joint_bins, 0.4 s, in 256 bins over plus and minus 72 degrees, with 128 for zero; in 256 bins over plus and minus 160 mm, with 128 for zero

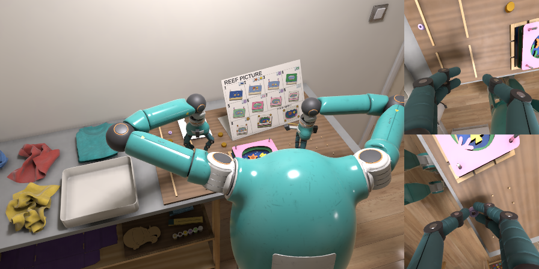R joints 90 59 -71 129 89 -87 97, 350 -121 126, 3 0 -100, 99 -13 3, 7, tips 0 -12 145, 12 11 146, -12 13 146. L joints 82 102 -62 137 -75 83 -33, 306 308 185, 0 0 -100, 0 -100 0, 38, tips 0 28 145, 12 -27 147, -12 -27 147. Torso joints 470. Base. Camera -611 252 1174, 71 3 -71, 1 -100 -4

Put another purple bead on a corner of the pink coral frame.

138 105 125 119 129 126 143 0 128 128 128 128 128 128 128 128 128 129 128 129 128 128 128 128 78 128 128 128 128 128 128 128 128 128 127 128 128 128
